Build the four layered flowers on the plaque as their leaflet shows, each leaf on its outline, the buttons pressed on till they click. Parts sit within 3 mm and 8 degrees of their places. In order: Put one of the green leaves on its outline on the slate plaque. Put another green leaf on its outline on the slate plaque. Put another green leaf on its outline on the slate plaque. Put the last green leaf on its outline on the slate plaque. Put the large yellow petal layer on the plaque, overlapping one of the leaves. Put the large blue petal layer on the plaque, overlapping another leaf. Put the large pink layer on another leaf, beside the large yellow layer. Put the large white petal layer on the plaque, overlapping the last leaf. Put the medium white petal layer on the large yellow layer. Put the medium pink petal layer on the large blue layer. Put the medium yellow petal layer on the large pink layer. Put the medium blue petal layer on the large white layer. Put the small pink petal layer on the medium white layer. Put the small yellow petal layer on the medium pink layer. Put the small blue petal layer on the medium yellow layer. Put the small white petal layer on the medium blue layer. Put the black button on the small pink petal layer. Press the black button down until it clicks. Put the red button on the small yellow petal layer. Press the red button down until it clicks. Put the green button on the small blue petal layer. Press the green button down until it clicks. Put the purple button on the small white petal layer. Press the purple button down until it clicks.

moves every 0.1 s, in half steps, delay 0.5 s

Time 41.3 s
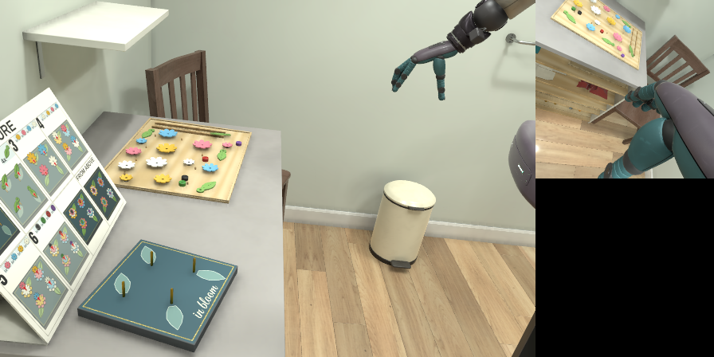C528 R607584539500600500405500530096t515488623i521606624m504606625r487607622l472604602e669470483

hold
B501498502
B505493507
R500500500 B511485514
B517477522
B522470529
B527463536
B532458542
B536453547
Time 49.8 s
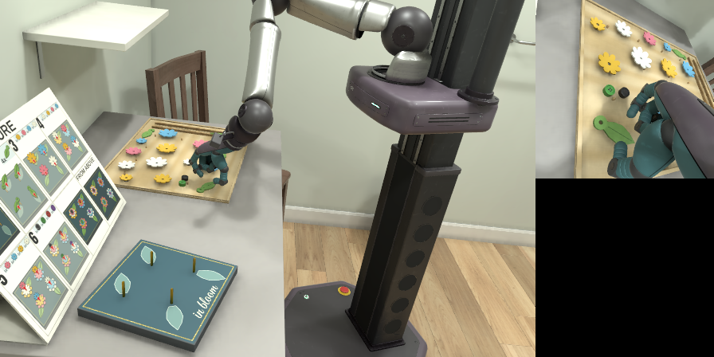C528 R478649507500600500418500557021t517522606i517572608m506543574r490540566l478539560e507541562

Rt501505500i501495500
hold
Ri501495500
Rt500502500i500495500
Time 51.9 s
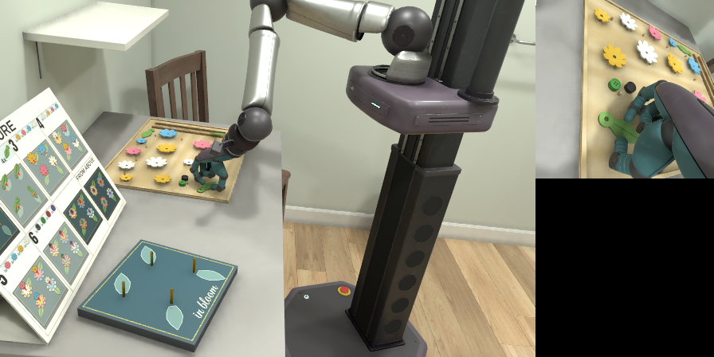C528 R478652507500600500417500556011t518528607i518564608m506543566r490540559l479540553e506544561

R494448472500490500500
R487440442500484500500m500501499r500501499l500501499e493464478
R478448404500474500500e483476448
R471462376500468500500e476492425
R467470360500464500500e474496412
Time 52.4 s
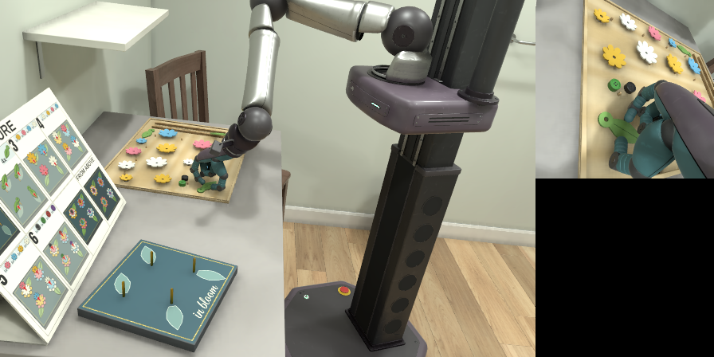C528 R478650507500600500417500556012t518527607i518564608m506544563r490541557l478541552e506542561

R465470354500462500500e477498410
R465464354498460501500e481496409
R465460354498458501500e486492415
R465462354498458501500e489496413
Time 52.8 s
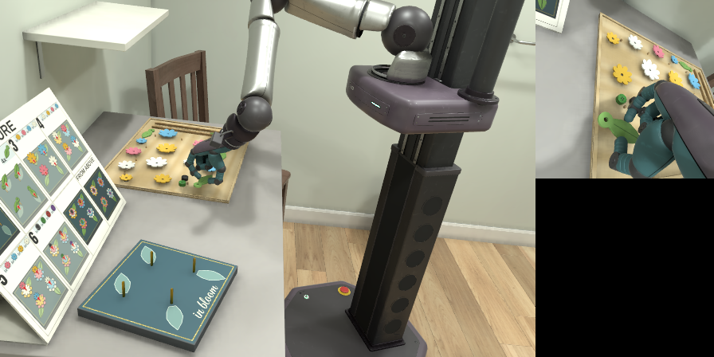C528 R475642493500600500410500544012t518527607i518564608m506545562r490542556l478542551e504538555

R463468352500456500500e492500413
R463478352500456500500e494512409
R462486351498456501500e496522402
R464494349498458501500e500530404
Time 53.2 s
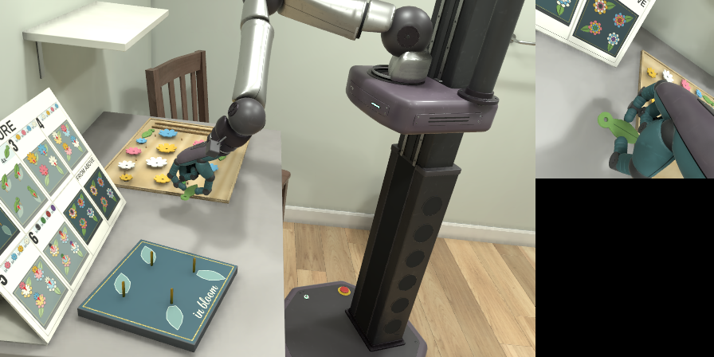C528 R470638473500600501404500527012t518527607i518564608m506545562r490542556l478542551e501537541

R464498349498460501500e505534401
R464500349498460501500e510538394
R463504352498462501500e516544392
R466508365500466503500
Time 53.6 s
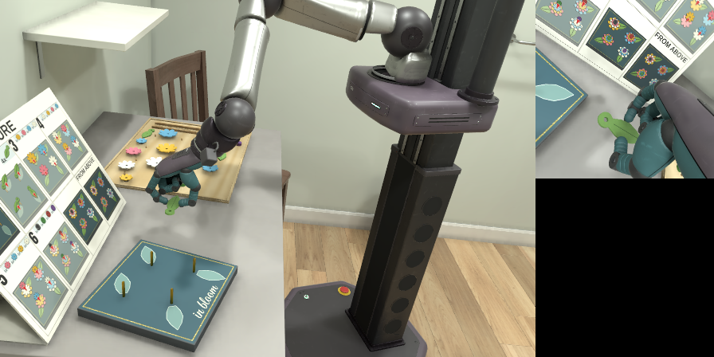C528 R463634446500600501400500501012t518527607i518564608m506545562r490542556l478542551e500538527

R469514383500472503500
R479518416500480503500
R486520448498486501500
R493516475
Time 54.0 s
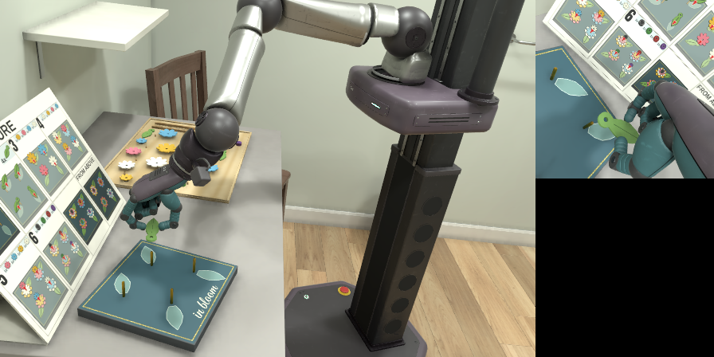C528 R458634425500600501402500482012t518527607i518564608m506545562r490542556l478542551e501543511

R496510491
hold
hold
hold
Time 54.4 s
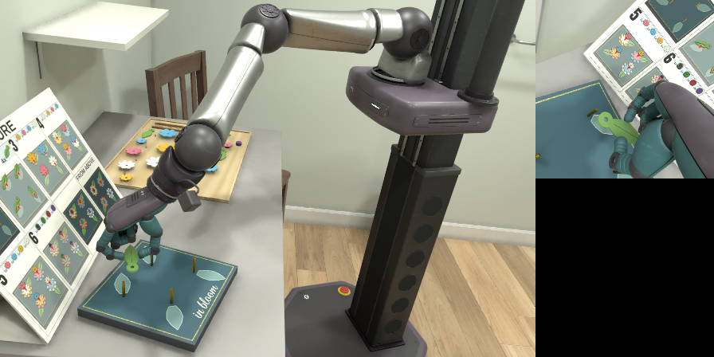C528 R454637409500600502405500469012t518527607i518564608m506545562r490542556l478542551e505550498

hold
hold
hold
hold
